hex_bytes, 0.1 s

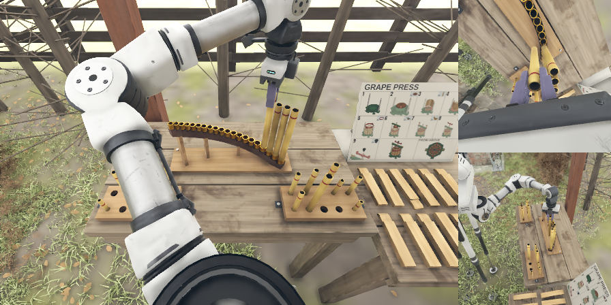R 113 334 478, 1 100 0, 41 -1 91, 18. Base. Head 0 49. Camera 630, 0 75 66, 100 0 0

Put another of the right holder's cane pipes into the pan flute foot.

82A87183D800800800FFF800800800800800
